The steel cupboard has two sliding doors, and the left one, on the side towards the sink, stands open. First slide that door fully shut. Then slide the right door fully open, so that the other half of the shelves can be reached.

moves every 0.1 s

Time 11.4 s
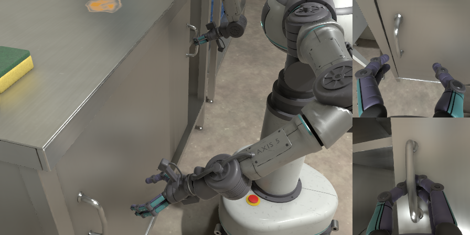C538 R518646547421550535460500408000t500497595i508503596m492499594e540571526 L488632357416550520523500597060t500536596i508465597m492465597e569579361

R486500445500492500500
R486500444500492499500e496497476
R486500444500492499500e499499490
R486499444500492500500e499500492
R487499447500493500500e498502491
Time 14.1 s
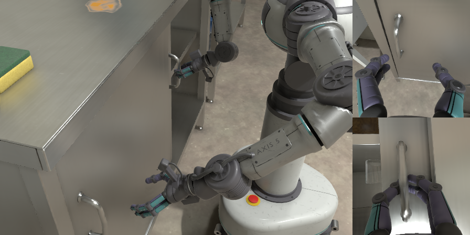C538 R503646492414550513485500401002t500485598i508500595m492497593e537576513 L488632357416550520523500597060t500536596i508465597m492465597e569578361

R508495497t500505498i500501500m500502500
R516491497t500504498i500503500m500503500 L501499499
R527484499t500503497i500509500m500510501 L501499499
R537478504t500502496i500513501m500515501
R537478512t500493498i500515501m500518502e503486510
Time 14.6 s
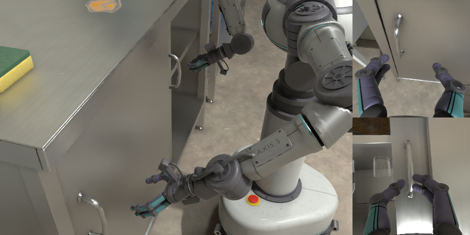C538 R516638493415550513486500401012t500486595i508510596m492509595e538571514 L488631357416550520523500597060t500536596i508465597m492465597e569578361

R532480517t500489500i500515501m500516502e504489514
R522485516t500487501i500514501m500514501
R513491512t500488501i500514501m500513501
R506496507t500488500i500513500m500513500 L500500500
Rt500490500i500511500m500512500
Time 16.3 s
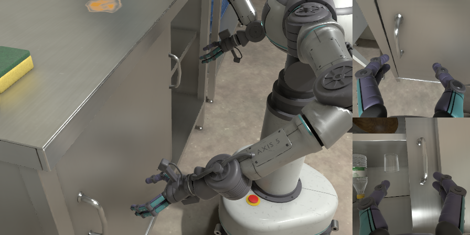C538 R524633500415550513485500401060t500464596i508535597m492535597e539567519 L488631357416550520523500597060t500536596i508465597m492465597e569578361

hold
hold
hold
hold
hold
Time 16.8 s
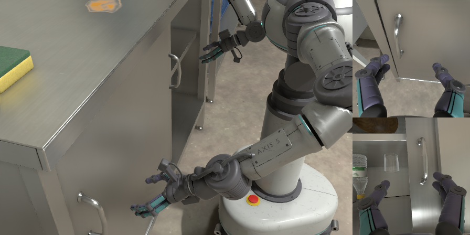C538 R524633500415550513485500401060t500464596i508535597m492535597e539567519 L488631357416550520523500597060t500536596i508465597m492465597e569578361

done
